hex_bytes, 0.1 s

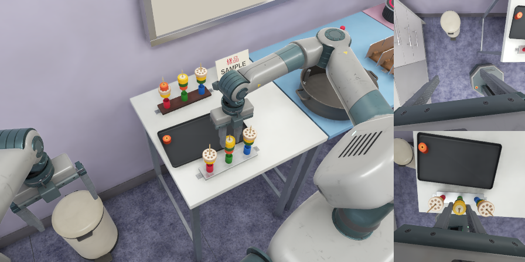R 84 877 658, 0 100 1, 92 0 39, 40. L -342 719 339, 0 100 0, 81 0 59, 128. Base. Camera 1014, -3 78 63, 100 3 0

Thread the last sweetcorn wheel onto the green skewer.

8047F980D800800800FED7FC8007FE800800800000800800800
